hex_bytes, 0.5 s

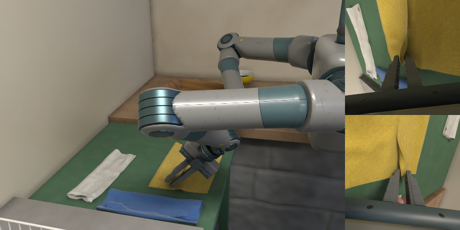R 52 671 1275, -68 71 19, -68 -70 19, 14. L -32 671 1005, -68 71 20, 68 71 -20, 14. Base. Camera 694, -2 39 92, 100 4 0

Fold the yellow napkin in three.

7F87556FB99A80D80BE3E7F88A96F36567F880AE3C800800800
